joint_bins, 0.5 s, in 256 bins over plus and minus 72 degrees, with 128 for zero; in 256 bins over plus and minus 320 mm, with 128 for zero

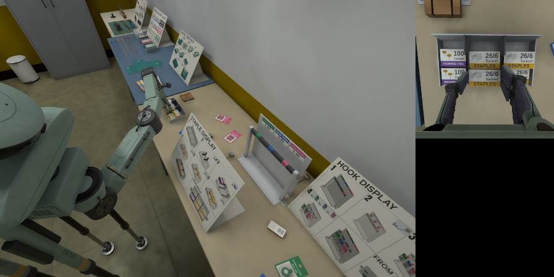R joints -54 102 -95 46 -91 92 77, 439 684 58, 23 8 -97, 37 -93 1, 64. Torso joints 619. Base. Camera 601 -372 847, 6 68 -73, 99 -11 -2

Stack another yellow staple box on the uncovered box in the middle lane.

128 127 128 128 128 127 128 168 128 128 128 128
